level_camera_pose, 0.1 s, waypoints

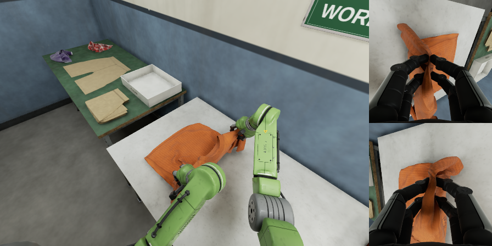R 259 633 555, -11 87 48, 64 44 -63, 0, tips 19 -3 147, 18 11 147, -18 5 146, -18 -5 148. L -11 633 314, -28 85 45, -59 -52 62, 0, tips 18 5 148, 18 -10 148, -18 -6 148, -18 5 146. Base. Head 0 46. Camera 831, 0 72 70, 100 0 0
R565658389489587548564544437000t500500500i500500500m500500500r500500500 L497658328472585545441448562000t500500500i500500500m500500500r500500500 B500500500 E500500

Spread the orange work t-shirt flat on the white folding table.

R567663386489588547564542436000t500532477i500453465m500458466r500545463 L500663326472584547442446561000t500464475i500549461m500547461r500457465 E500495
